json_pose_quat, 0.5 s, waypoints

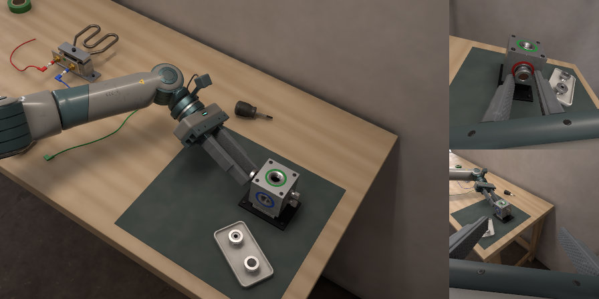R 440 -563 334, 73 54 -43, 57 -82 -7, 128. L 696 -166 64, -22 -92 -34, -91 7 41, 37. Camera 125 -377 906, 56 26 -78, 48 -87 5
{"right": {"position": [0.440, -0.563, 0.334], "rotation": [0.185, -0.812, -0.236, -0.500], "gripper": 0.128}, "left": {"position": [0.696, -0.166, 0.064], "rotation": [0.521, 0.637, -0.512, 0.245], "gripper": 0.037}}

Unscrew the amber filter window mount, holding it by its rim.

{"right": {"position": [0.439, -0.562, 0.335], "rotation": [0.185, -0.812, -0.236, -0.501]}, "left": {"position": [0.697, -0.166, 0.063], "rotation": [0.228, 0.419, -0.691, 0.542]}}
